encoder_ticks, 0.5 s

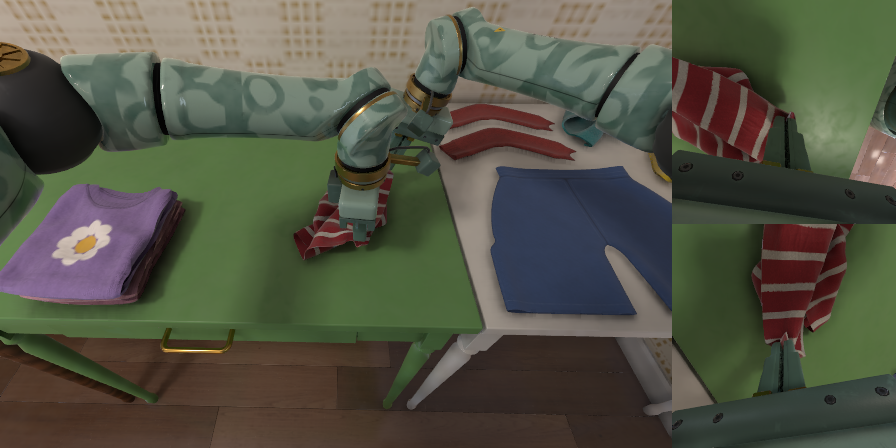R joints 106 19 -99 58 -96 86 -166, 656 -96 880, 2 30 -95, 4 95 30, 2. L joints 109 5 -103 83 -110 91 -49, 510 -39 855, 1 -4 -100, -99 15 -1, 2. Torso joints 218. Base. Head 0 50. Camera 197 0 1247, 64 0 -77, 0 -100 0
3253,2265,926,2712,959,3028,156,2,3285,2101,881,2992,793,3084,1494,2,218,0,0,2048,2048,2617

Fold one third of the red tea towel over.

3325,2330,909,2814,956,3025,230,0,3372,2155,919,3025,859,3117,1276,0,219,0,0,2048,2049,2617
